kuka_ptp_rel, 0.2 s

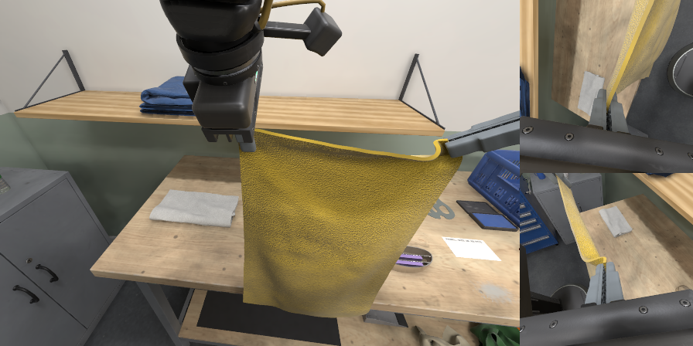R joints 143 66 -92 125 -52 38 -73, 403 -219 610, 31 72 -61, 95 -28 15, 3. L joints 157 12 -97 114 -71 33 -74, 408 52 600, 48 -6 -88, -88 1 -48, 3. Torso joints 765. Base. Head 6 34. Camera 138 9 732, 82 8 -57, 10 -100 0

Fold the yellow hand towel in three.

R: PTP_REL {A1 -1.78, A2 -2.15, A3 -1.12, A4 -3.41, A5 -0.65, A6 -1.98, A7 -3.34}
R: GRIP(0.9)
L: PTP_REL {A1 -1.39, A2 -0.34, A3 -1.69, A4 -0.34, A5 0.19, A6 -5.75, A7 -0.96}
L: GRIP(0.3)
